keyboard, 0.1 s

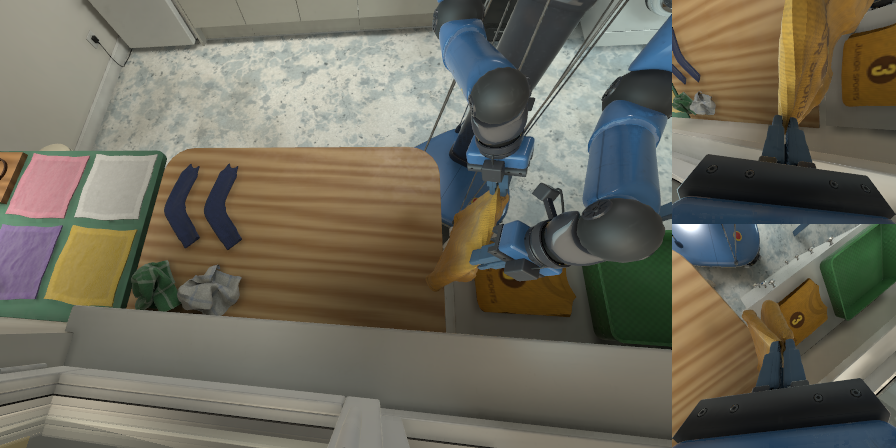R 259 583 261, 31 92 -22, 84 -38 -39, 8. L 203 582 116, -39 92 5, 84 38 -40, 8. Base. Camera 1028, -11 94 32, 99 12 0

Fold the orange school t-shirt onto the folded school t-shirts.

R> d12 r1 s3 q1 x1 L> d13 s5 k1 q2
